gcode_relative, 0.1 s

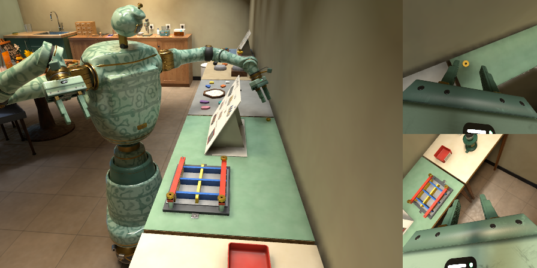R 459 -431 334, 65 -8 -76, -12 -99 0, 46. L 528 581 130, 55 1 -84, 3 -100 0, 48. Base. Camera 1242 -743 652, -60 66 -45, 74 67 -2

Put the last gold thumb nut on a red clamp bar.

T2 G91 G1 X-1.2 Y0.7 Z-19.4 A-0.1 B0.1 C1.0 S48.3
